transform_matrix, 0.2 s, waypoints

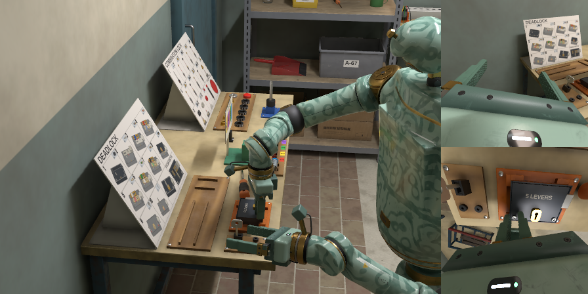R 467 -128 40, 0 -1 -100, -1 -100 1, 16. L 579 178 179, 83 -56 -7, -55 -78 -30, 110. Base. Camera 812 1299 966, -15 -89 -44, -99 17 -1
right matrix: 1.000 -0.011 -0.001 0.467 -0.011 -1.000 -0.005 -0.128 -0.001 0.005 -1.000 0.040; gripper: 0.016
left matrix: -0.109 -0.549 0.829 0.579 -0.284 -0.782 -0.555 0.178 0.953 -0.296 -0.070 0.179; gripper: 0.110
base: 0.000 0.000 0.000

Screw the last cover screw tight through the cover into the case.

right matrix: 0.882 0.470 0.001 0.467 0.470 -0.882 -0.005 -0.128 -0.002 0.005 -1.000 0.040
left matrix: -0.109 -0.549 0.829 0.579 -0.283 -0.782 -0.555 0.177 0.953 -0.296 -0.070 0.179
